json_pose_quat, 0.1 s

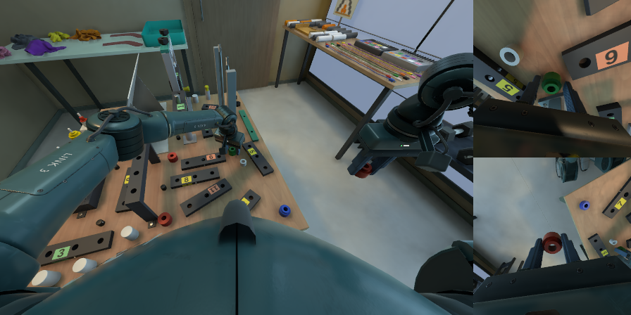R 336 -300 230, 1 0 -100, -1 100 0, 35. L 592 20 18, 20 -9 -98, 41 91 0, 46. Base. Head 0 50. Camera 106 0 547, 64 0 -77, 0 -100 0
{"right": {"position": [0.336, -0.300, 0.230], "rotation": [0.003, -0.004, 1.000, 0.002], "gripper": 0.035}, "left": {"position": [0.592, 0.020, 0.018], "rotation": [0.107, 0.210, 0.972, -0.021], "gripper": 0.046}, "base": [0.000, 0.000, 0.000], "head": [0.001, 0.873]}

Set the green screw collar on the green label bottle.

{"right": {"gripper": 0.000}, "left": {"position": [0.592, 0.020, 0.017], "rotation": [0.107, 0.211, 0.971, -0.021], "gripper": 0.006}, "head": [0.001, 0.872]}
